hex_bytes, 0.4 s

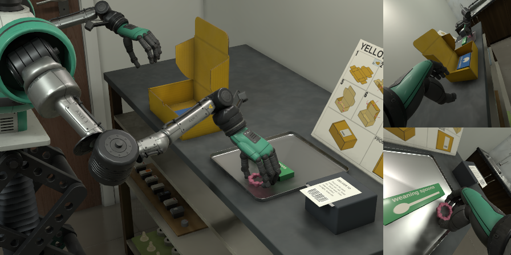R 140 841 1375, 0 100 0, 87 -1 -50, 48, tips 15 16 124, 21 80 125, 4 77 125, -12 73 122, -27 90 109. L -177 734 1929, 33 91 -24, -73 40 55, 55, tips 15 -12 125, 21 -82 126, 4 -82 125, -12 -83 122, -27 -84 109. Base. Camera 1679, -2 45 89, 100 3 0

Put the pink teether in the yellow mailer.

8077FF60D8057FE7F1A798008008008008008008008008008008008008008008008008008008008008006C8800800800800800800800800800800800800800800800800800800
